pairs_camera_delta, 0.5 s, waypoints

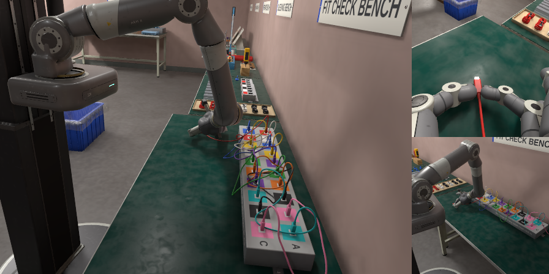R -20 -28 1344, -36 20 91, 86 -30 40, 5, tips 0 -18 159, 30 105 171, 0 11 160, -30 111 168. Base. Camera 1280, 6 -92 -39

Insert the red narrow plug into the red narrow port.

position x=+28 y=-68 z=-57 rotation rx=-7.2 ry=+6.3 rz=-23.6 grip=-5 thumb thumb_x=+0 thumb_y=+6 thumb_z=-3 index index_x=+0 index_y=-10 index_z=+5 middle middle_x=+0 middle_y=-9 middle_z=-4 ring ring_x=+0 ring_y=-12 ring_z=+7 | base forward=+0 left=+0 turn_left=+0.1
